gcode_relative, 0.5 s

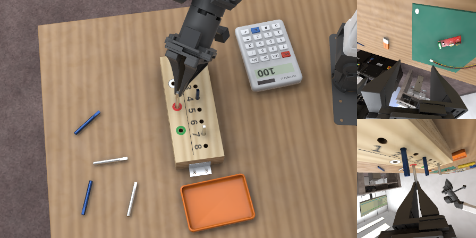R 388 -215 92, 33 77 -54, -92 39 -1, 5. L 349 325 116, 41 -19 -89, -6 97 -24, 75. Camera 367 244 1045, 2 -39 -92, -100 -5 0

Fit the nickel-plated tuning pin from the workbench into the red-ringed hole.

T1 G91 G1 X0.4 Y-0.2 Z-6.2 A0.0 B0.9 C0.2 S0.0
